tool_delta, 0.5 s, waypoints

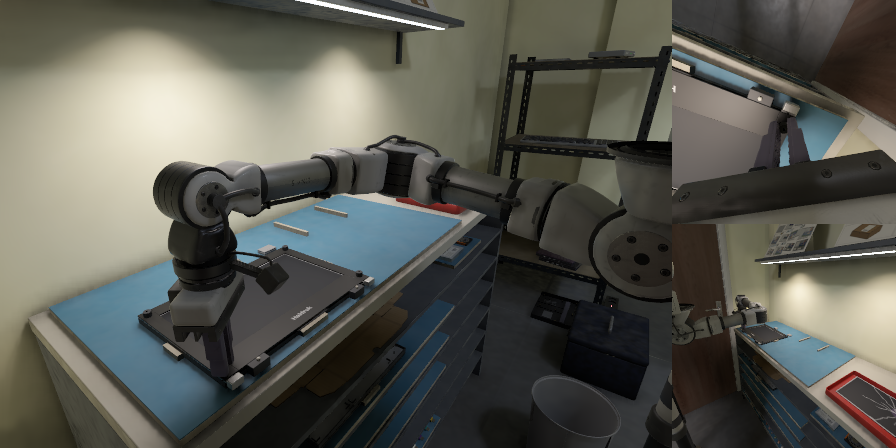R -154 334 383, 0 100 0, -4 0 -100, 11. Base. Camera 376, -1 36 93, 100 2 0

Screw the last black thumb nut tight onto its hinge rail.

R500499501500500642489 B500500500
